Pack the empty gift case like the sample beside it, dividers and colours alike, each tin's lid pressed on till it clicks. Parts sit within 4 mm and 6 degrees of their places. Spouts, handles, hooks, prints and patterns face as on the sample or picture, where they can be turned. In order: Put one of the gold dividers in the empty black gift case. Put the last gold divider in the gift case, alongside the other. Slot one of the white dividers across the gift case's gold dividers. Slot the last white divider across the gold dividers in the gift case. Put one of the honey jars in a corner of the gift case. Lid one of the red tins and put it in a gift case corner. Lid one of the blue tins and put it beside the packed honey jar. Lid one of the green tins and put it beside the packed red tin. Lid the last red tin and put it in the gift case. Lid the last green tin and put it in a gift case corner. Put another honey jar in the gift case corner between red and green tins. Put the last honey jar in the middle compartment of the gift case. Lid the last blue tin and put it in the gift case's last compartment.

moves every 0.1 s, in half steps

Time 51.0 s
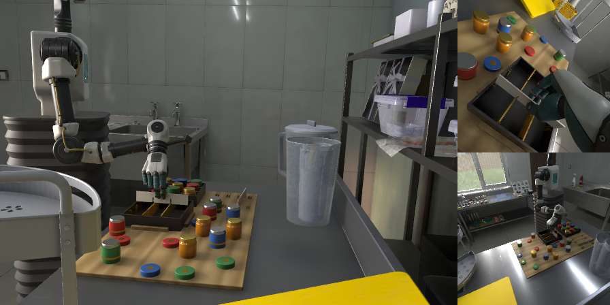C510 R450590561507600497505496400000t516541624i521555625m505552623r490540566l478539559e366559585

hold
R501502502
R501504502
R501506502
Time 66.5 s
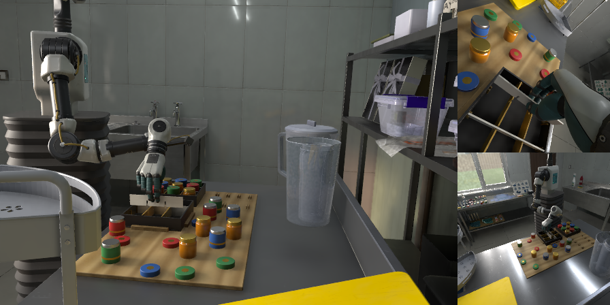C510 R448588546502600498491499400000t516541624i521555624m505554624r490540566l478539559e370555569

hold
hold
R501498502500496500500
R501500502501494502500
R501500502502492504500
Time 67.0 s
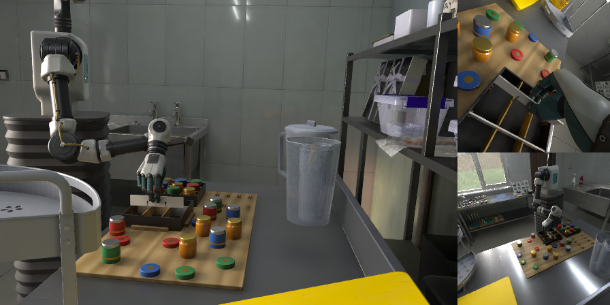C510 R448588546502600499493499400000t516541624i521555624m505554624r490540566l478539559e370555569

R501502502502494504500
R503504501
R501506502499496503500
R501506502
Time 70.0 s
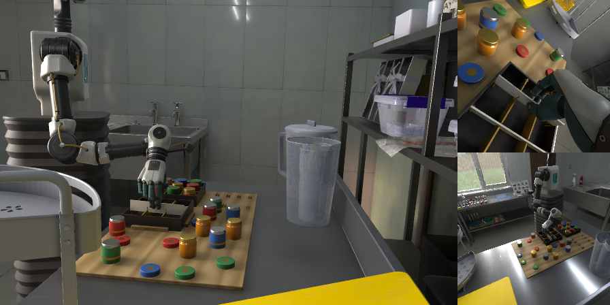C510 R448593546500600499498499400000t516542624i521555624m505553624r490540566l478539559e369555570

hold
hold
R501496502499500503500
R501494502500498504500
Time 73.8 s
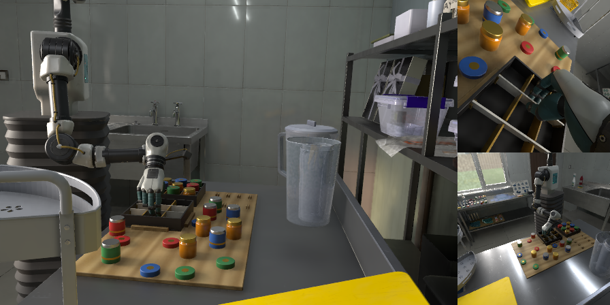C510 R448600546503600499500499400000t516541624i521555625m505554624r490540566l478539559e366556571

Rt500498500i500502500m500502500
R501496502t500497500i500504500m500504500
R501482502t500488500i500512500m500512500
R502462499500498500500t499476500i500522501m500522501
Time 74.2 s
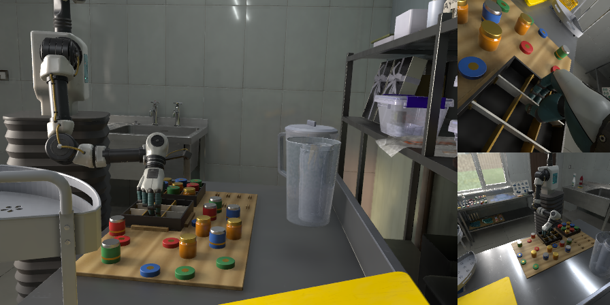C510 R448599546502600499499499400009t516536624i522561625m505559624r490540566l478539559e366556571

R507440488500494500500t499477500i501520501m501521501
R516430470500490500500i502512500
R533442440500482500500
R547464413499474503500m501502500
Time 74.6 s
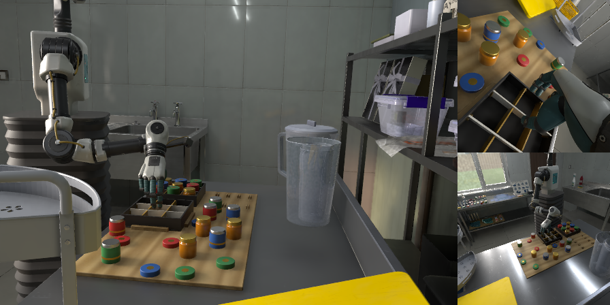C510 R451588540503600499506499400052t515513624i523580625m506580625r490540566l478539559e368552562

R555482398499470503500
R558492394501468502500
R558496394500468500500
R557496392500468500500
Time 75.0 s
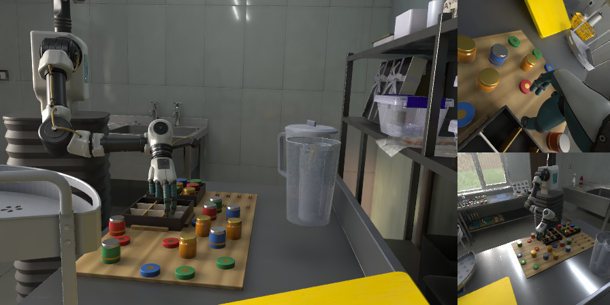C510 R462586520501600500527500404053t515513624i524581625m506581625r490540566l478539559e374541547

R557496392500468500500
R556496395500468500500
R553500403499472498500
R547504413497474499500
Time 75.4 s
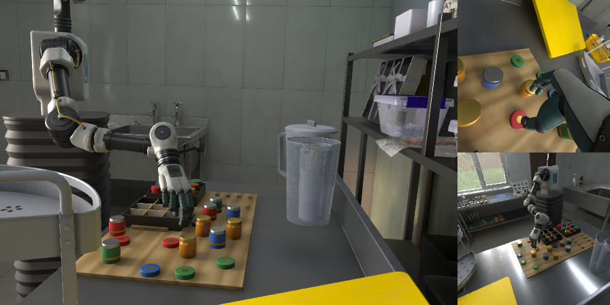C510 R472586501500600501545501410053t515513624i524581625m506581625r490540566l478539559e383534542

R535512434497480499500
R522516458497486499500
R511514481
hold
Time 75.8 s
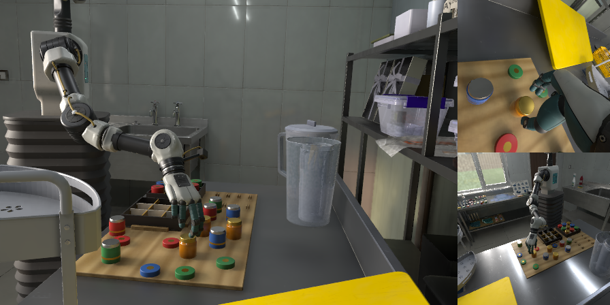C510 R479589488500600500555500417053t515513624i524581625m506581625r490540566l478539559e393531545

R497498504500500500500
hold
hold
hold
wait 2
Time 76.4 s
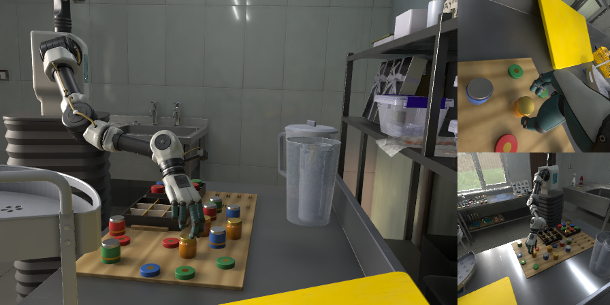C510 R479589488500600500555500417053t515513624i524581625m506581625r490540566l478539559e393531546

R495496504
hold
hold
hold
R499506503t500506500i500495500m500495500
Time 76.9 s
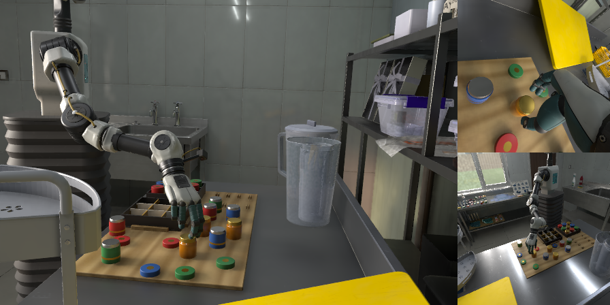C510 R479590489500600500555500417053t515513624i524581625m506581625r490540566l478539559e392531545

R499518503
R499524503t500505500i500495500m500495500
R497518504t500504500i500495500m500495500
R497508504t500504500i500495500m500495500
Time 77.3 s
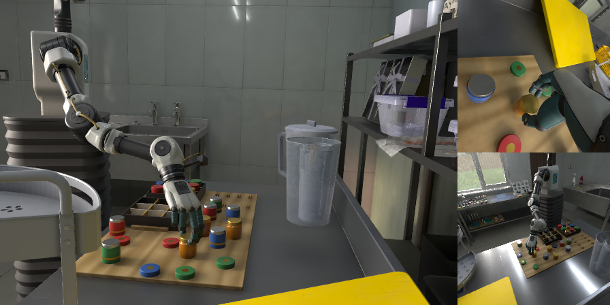C510 R479593488500600500555500417042t515518624i524575625m506575625r490540566l478539559e394532548

Rt500504500i500495500m500495500
Rt500501500i500495500m500500499
Rt500504499i500499499m500498499
Rt501512498i499496499m500495499r500500498l501500499
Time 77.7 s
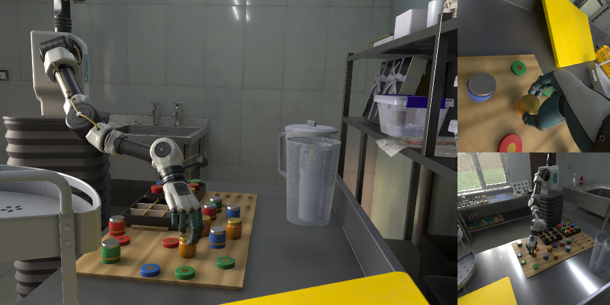C510 R479594489500600500555500417037t515520625i524571626m506572625r490540566l478539559e395532548

Rt501519496i499492498m500491498r500500497l501500497
Rt501520495i499491498m500490497r500500497
Rt501521495i499490498r500500497l501500497
Rm499490497r500500497
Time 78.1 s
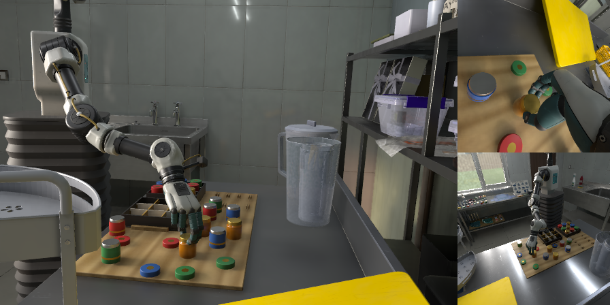C510 R479595489500600500555500417034t515522624i524570625m507571625r490540562l479540556e395532548

Rr500500497l500500498
Rr500500497l500500498
R498496501
Rr500501497l500501498
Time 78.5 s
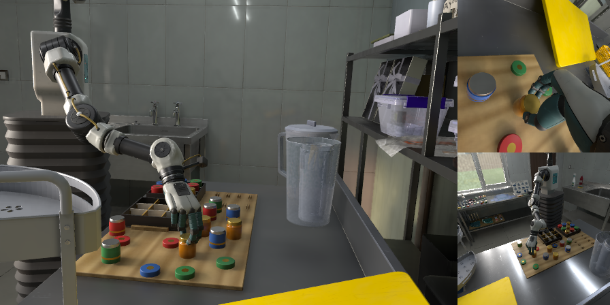C510 R479595488500600500555500417034t515522624i524570625m506570625r490540559l479540553e395532548

R498496501
hold
Rr499501499l500501499
hold
R497486504
R497470504r500502499
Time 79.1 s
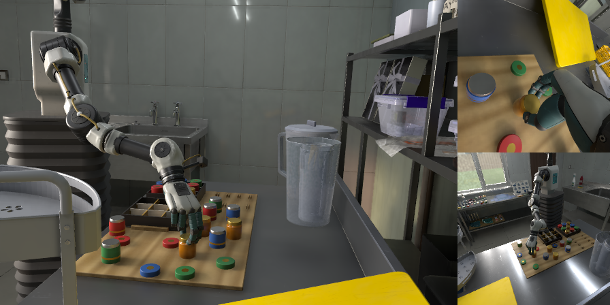C510 R479594488500600500555500417034t515522624i524570625m506571625r490541557l478541551e395532548

R493448512499498498500
R483434528499496498500
R469432551500494500500
R457444576500490500500
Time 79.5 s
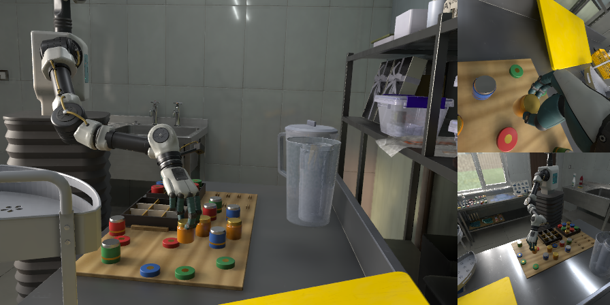C510 R477586492501600499557499418034t515522624i524570625m506571625r490543556l478541551e384531540

R449460596500488500500
R443480608501486502500
R442490610503486501500
R441496611503486501500
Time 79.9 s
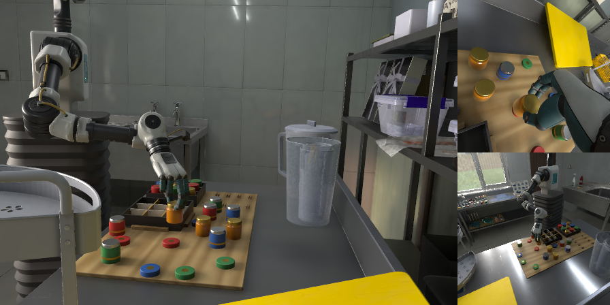C510 R466580512500600499564499423034t515522624i524570625m506571625r490543556l478541551e368525530

R441496611503486501500
R442498610501488502500
R443498612500488500500
R443498612500486500500
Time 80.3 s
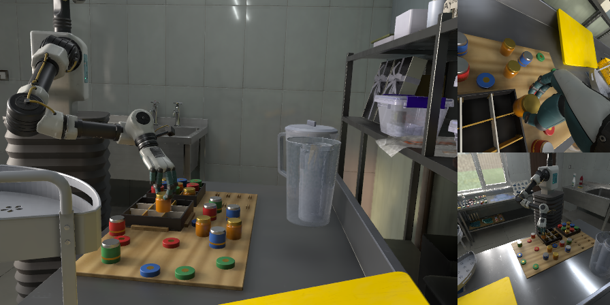C510 R456579531500600499570499428034t515522624i524570625m506571625r490543556l478541551e358525529

R444498609501486502500
R444498609501486502500
R446498609503486501500
R450500602500488500500
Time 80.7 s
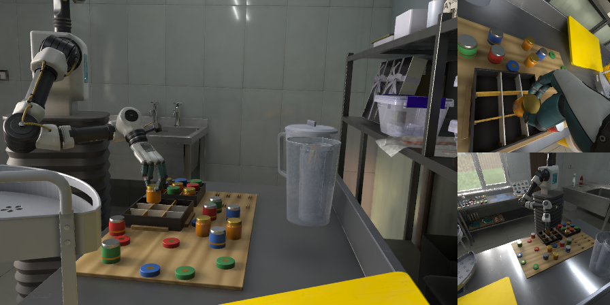C510 R443579555500600500577500436034t515522624i524570625m506571625r490543556l478541551e348542544

R457502590500490500500
R467508569500492500500
R478510546501494502500
R491506522
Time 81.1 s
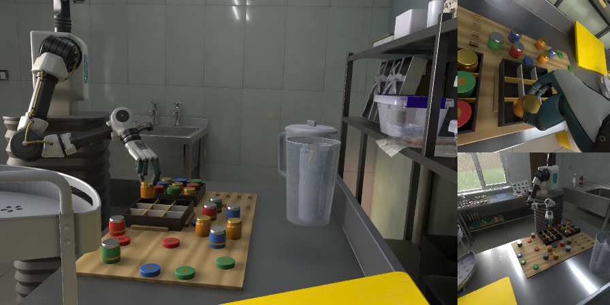C510 R436581569500600500580499441034t515522624i524570625m506571625r490543556l478541551e340554567

R499500507
R501498502
hold
hold
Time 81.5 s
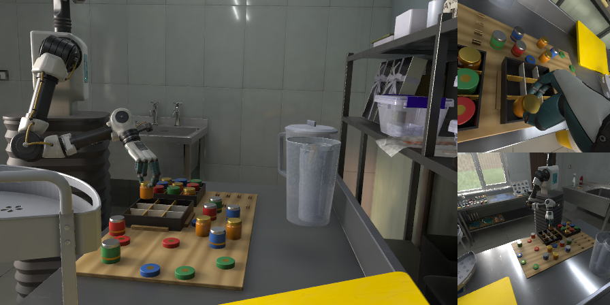C510 R435582569500600500581500441034t515522624i524570625m506571625r490543556l478541551e339555568

hold
R502498504
R503500505
hold
hold
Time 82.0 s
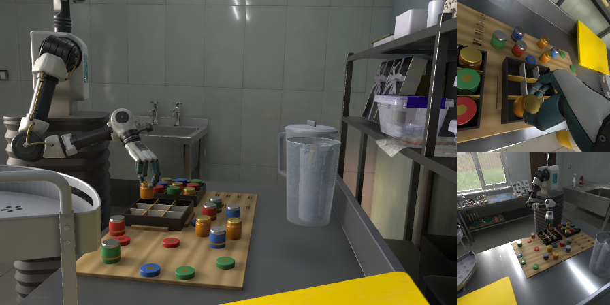C510 R436582570500600500581500441034t515522624i524570625m506571625r490543556l478541551e340555569

hold
R502514504499500498500
R504532503498500496500
R502546504
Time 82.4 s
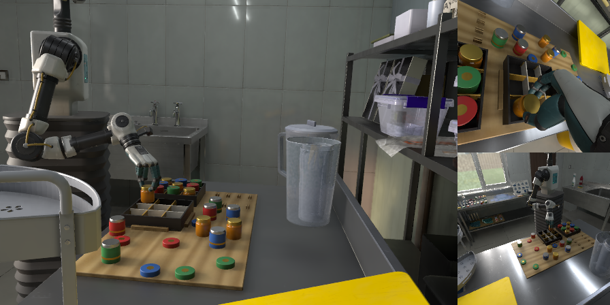C510 R436586570501600499581499441034t515522624i524570625m506571625r490543556l478541551e338555571

R502544504
R499534503
R499524503
hold
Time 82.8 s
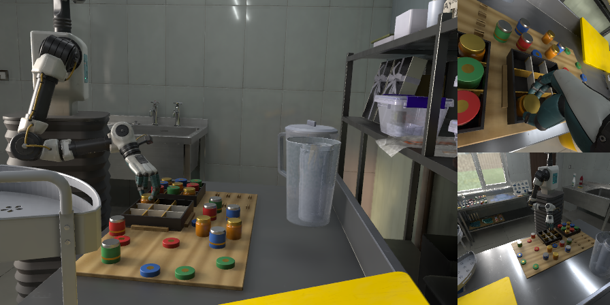C510 R436593570501600499581499441034t515522624i524570625m506571625r490543556l478541551e336556574

R501502502
hold
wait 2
Rt500515496i499492498m501493498
R501498502500502500500t500505499i500497499m500497499
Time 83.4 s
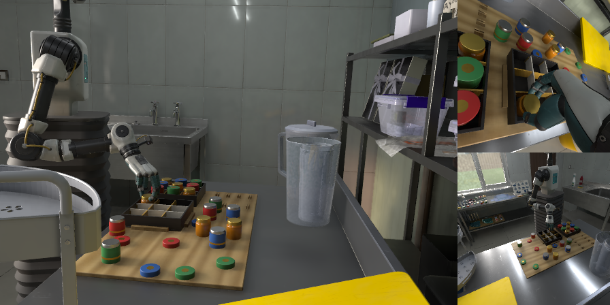C510 R436593570502600499581498441034t515522624i524570625m506571625r490543556l478541551e336556574

Rt500499500i500501500m500501500
R501496502500500500500t500497500i500503500m499503500
R501482502t500495500i500505500m500505500
R501466502t500486500i500515500m500515500r500499502l500499502
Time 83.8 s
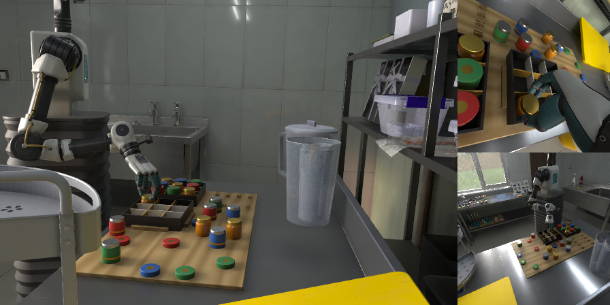C510 R436592570502600499580498440044t515517624i524575625m506576625r490543556l478541551e336555573

R502456504t500489500i500513500m500512500r500498506l501498505
R500458504i500508500r500499504l500499504
R500470504
R501486502m501500500r500500502l500500502
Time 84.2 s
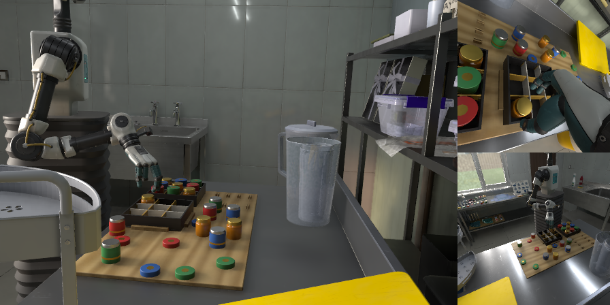C510 R436585570502600500580498441064t515508624i524586625m506586625r490541561l478540556e338555572

hold
Rr500500502
Rr500500502l500500502
Rr500500502
Rr500500502l501500501
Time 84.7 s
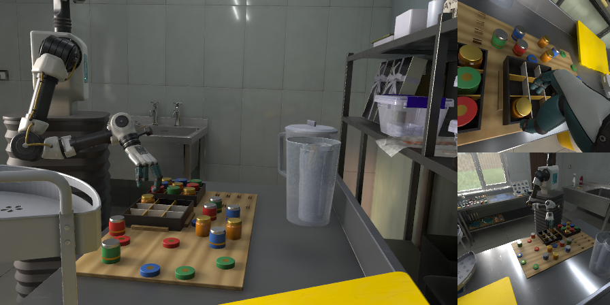C510 R436585570502600499580498441064t515507624i524586625m507586625r490541564l478540559e338555571

Rl501500501 B499496500
Rr500499501 B497490500
Rr500499501l500499501 B494482500
B492475500
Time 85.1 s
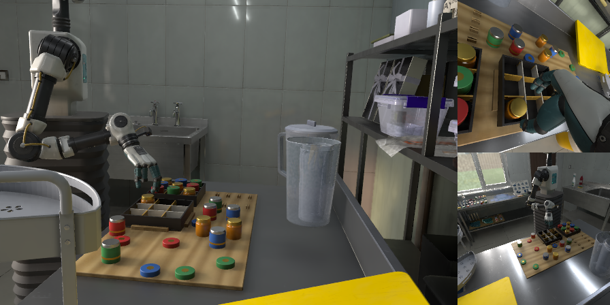C510 R436585566502600499580498440064t515507624i524586625m507586625r490540566l479539560e338555567

B490469500
B488465500
B487462500
B487461500
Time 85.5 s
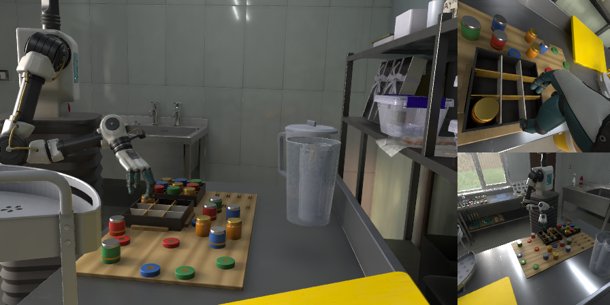C510 R434585548502600500580498441064t515507624i524586625m507586625r490540566l478539560e336555551

B487460500
B488462500
B489465500
B490470500
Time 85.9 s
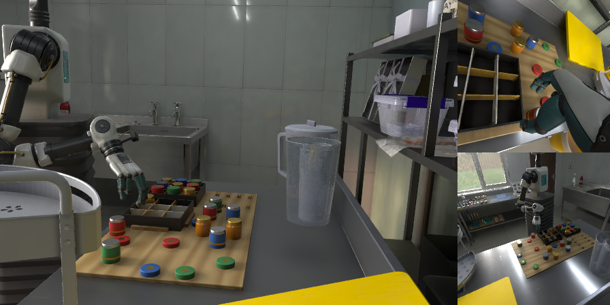C510 R432585532502600500580499441064t515507624i524586625m507586625r490540566l478539560e334555535

B492476500
B494482500
B497489500
hold
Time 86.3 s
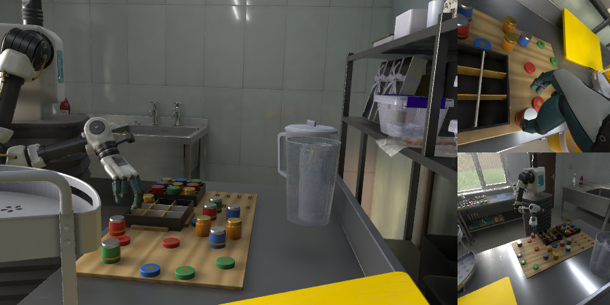C510 R431585525502600500580498441064t515507624i524586625m507586625r490540566l478539560e333555528

hold
hold
hold
hold
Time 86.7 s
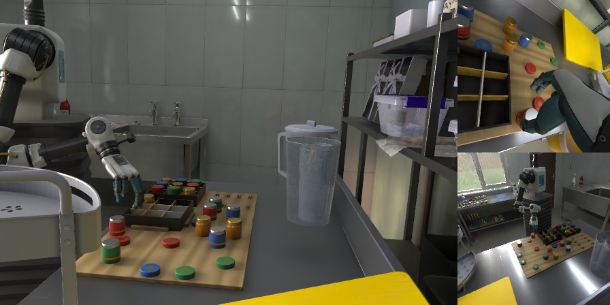C510 R431585526502600499580498440064t515507624i524586625m507586625r490540566l478539560e333555527

R501498484
R502498468
R502498445501500502500
R503500429
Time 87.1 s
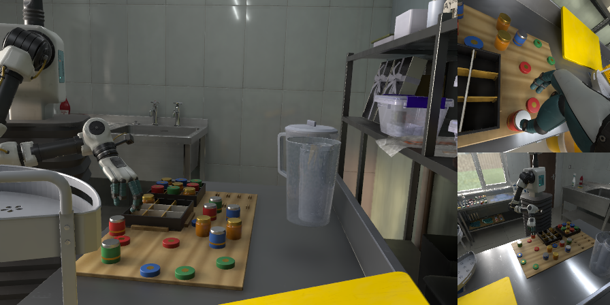C510 R431585517501600500580499441064t515507624i524586625m507586625r490540566l478539560e333550515

R504506427501500502500
R503512434501500502500
R502518454
R501518475
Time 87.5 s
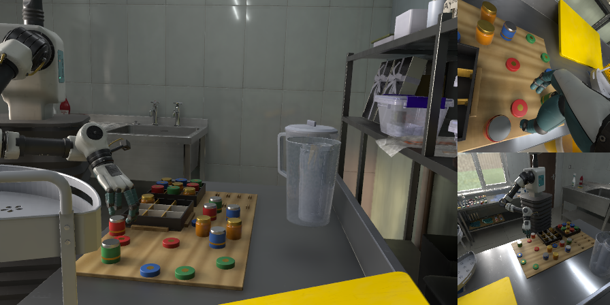C510 R432588505500600501580500441064t515507624i524586625m507586625r490540566l478539560e336532491

R500512491
R502504499
hold
hold
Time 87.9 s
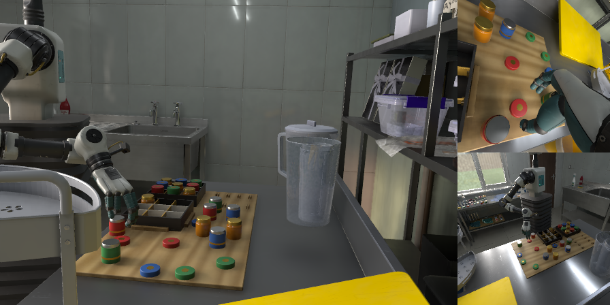C510 R432590504500600500580500441064t515507624i524586625m507586625r490540566l478539560e336532491

hold
hold
R501516502t500505500i500495500m500495500
R501536502498498501500
R501554502t500505500i500495500m500495500
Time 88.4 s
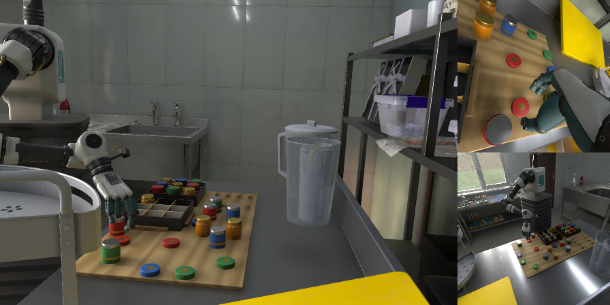C510 R432594504500600500581500441055t515511624i524582625m507582625r490540566l478539560e335535494

R502560504t500504500i500495500m500495500
R502552504t500504500i500495500m500495500
R501536502t500504500i500495500m500495500
R501516502t500504500i500495500m500495500
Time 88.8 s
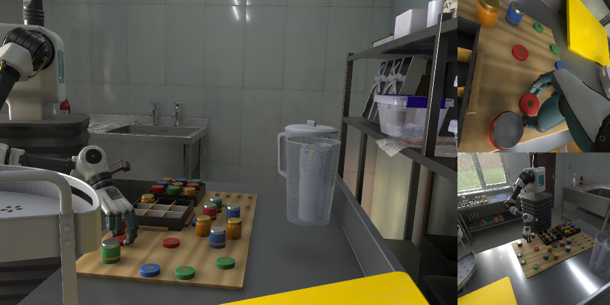C510 R432604504500600500581500441045t515516624i524576625m507575625r490540566l478539560e333543504

Rt500504500i500495500m500495500
Rt500499500i500495500m500495500
Rt500501500i500499500m500499500
Rt501508499i499498499m500498499r500500499l501501499
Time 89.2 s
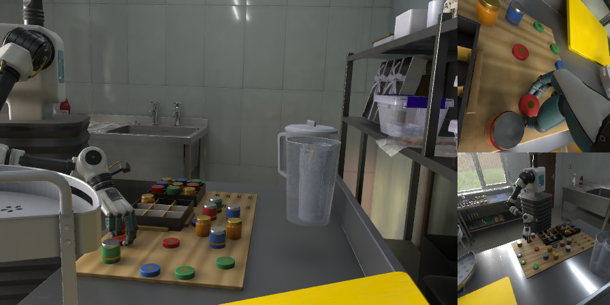C510 R432604504500600500581500441042t515515624i524572625m507573626r490540566l478539560e333543504

Rt501514498i499497499m500497498r500500497l501500497
Rt501515498i499495499m499494498l501500497
Ri499494499r500500497l501500497
Rt501514498i499493499m500492498r500500497l501500497
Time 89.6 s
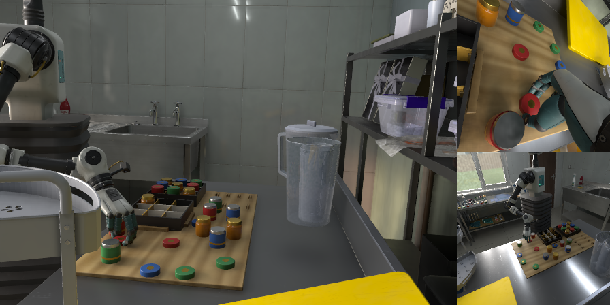C510 R432604504500600500581500441040t515518624i523573625m506573625r490540562l479539556e333543504

Rr500500497
Rt500514498r500500497l500500498
hold
Ri500493499r500501497l500501498
R501500502
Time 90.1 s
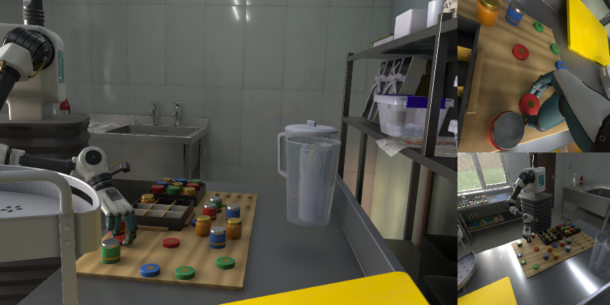C510 R432604504500600500581500441040t515518624i524572625m507572625r490540559l479539553e333543504

hold
Rr499501499l500501499
hold
hold
R501484502r500501499l500501499
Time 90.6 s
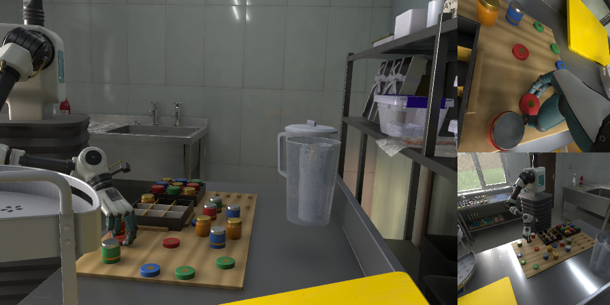C510 R432604504500600500581500441040t515518624i524572625m507572625r490541557l478541552e333543504

R501468502
R503448501
R500438504
R490432525500492500500
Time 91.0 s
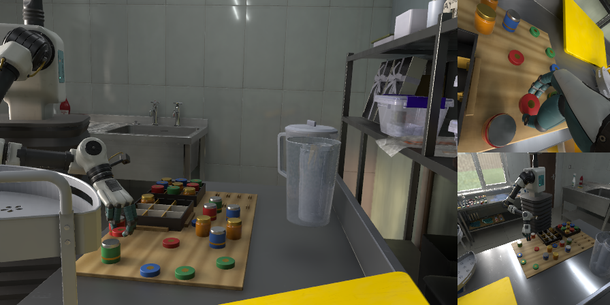C510 R432597504500600500581500441039t515518624i524572625m507572625r490542556l478542551e334538497

R480436550500486500500
R472458567500480500500
R471484569500480500500
R474502557501482502500
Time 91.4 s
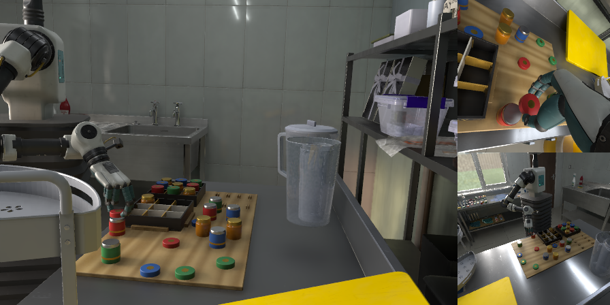C510 R427587515500600500587500451039t515518624i524572625m507572625r490542556l478542551e329538499

R483508542501488502500
R493506521500492500500
hold
R502500504
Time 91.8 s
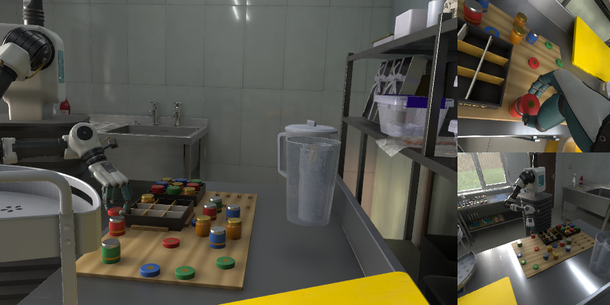C510 R424589520500600500590500456039t515518624i524572625m507572625r490542556l478542551e325542506

hold
R502498504
R504500503501500502500t503525494i498489498m499489497r500501501l500500501
R504504503t504538487i498482495m499482494
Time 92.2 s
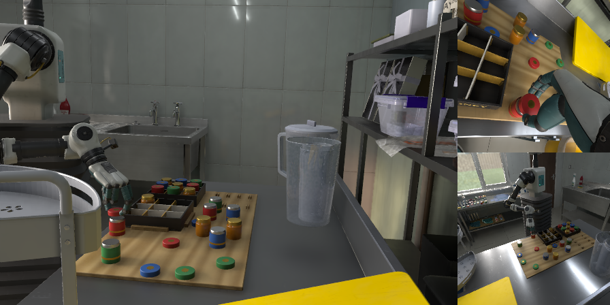C510 R424589520500600500590500456039t515518624i524572625m506572625r490542556l478542551e325542506

R504510503503500501500t505542485i498480494m499480493r500501500
R504512503t505542484i497478493m499478492l501500500
R502512504i497477493l501500499
R502510504
